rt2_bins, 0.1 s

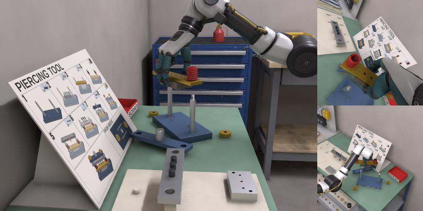R 597 -563 1044, -1 0 -100, 99 13 -1, 45, tips 15 17 124, 24 77 125, 6 77 126, -10 42 56, -22 41 51. Base. Camera 1011 234 1263, -39 -87 -31, -91 42 -2

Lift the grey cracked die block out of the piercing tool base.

0 128 143 117 128 128 137 174 128 128 128 128 128 128 128 128 128 128 128 128 128 128 128 128 128 128
